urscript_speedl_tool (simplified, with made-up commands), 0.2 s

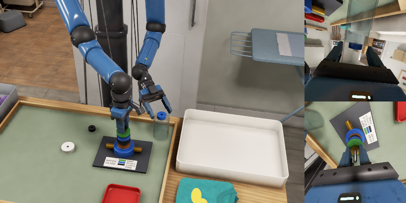R -103 979 1022, 0 100 0, -40 0 -92, 25. L 50 993 1131, 42 34 -84, 89 0 45, 72. Base. Camera 1134, 1 64 77, 100 -1 0

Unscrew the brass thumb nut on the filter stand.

right: speedl(in_tool([0.000, 0.000, 0.000, 0.00, 0.00, -2.04]), a=5)
right: rq_move(255)
left: speedl(in_tool([0.041, 0.003, -0.118, 0.00, 0.00, 0.00]), a=5)
left: rq_move(60)
set_base([0.000, 0.000, 0.00])
